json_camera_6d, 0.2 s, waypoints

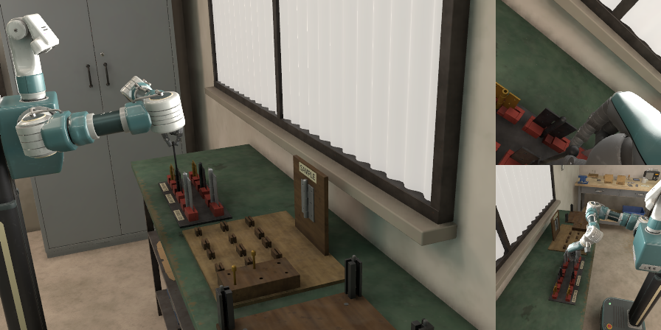R -254 -77 1807, 7 94 33, 95 -16 28, 2, tips 15 35 124, 16 58 125, 7 45 63, -10 42 56, -22 42 51. Base. Camera 1490, -6 -94 -33
{"arm": {"position": [-0.254, -0.077, 1.807], "rotation": [-0.314, -0.292, 0.903, 0.947, -0.162, 0.277], "gripper": 0.002, "thumb": [0.015, 0.035, 0.124], "index": [0.016, 0.058, 0.125], "middle": [0.007, 0.045, 0.063], "ring": [-0.010, 0.042, 0.056], "little": [-0.022, 0.042, 0.051]}, "base": [0.000, 0.000, 0.000]}

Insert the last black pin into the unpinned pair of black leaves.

{"arm": {"position": [-0.254, -0.068, 1.810], "rotation": [-0.314, -0.284, 0.906, 0.947, -0.163, 0.278], "gripper": 0.000, "thumb": [0.016, 0.048, 0.120], "index": [0.018, 0.043, 0.120], "middle": [0.007, 0.045, 0.063], "ring": [-0.010, 0.043, 0.056], "little": [-0.021, 0.041, 0.051]}, "base": [0.000, 0.000, 0.000]}
